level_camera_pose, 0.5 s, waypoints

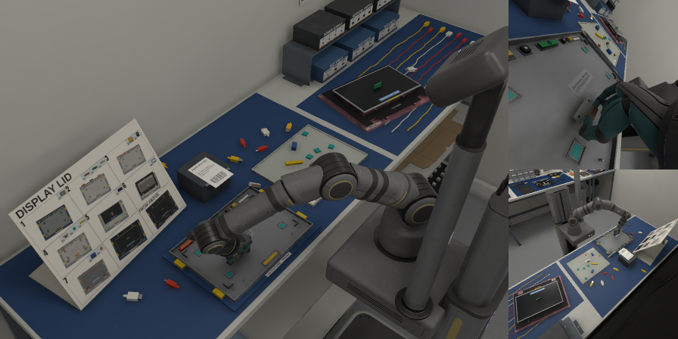R -40 1146 889, 0 100 0, 67 0 74, 10, tips 15 23 91, 15 55 92, 5 36 54. Base. Camera 1169, 0 68 73, 100 0 0
R490786472500600500567500574010t500500500i500500500m500500500 B500500500

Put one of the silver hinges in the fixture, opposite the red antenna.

R493782453500600500565500576000t501509496i502491496m500501499
